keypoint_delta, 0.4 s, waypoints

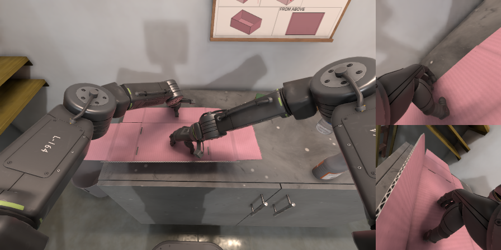R -22 568 347, -1 100 1, -89 -2 46, 70, tips 12 -2 104, 18 81 106, 4 80 105, -10 81 102, -23 81 89. L -47 581 548, 0 100 -8, 0 -8 -100, 26, tips 13 -13 90, 13 -67 92, 5 -36 63, -8 -33 56, -18 -33 50. Base. Head 2 51. Camera 1382, 0 78 63, 100 0 0

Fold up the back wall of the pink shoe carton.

R499516502509498492502504497t502504501i500500499m498512501r500500500l500501500 L500502497499500502499500493t500500500i500503499m500500500r500500500l500500500 B500500500 E500500
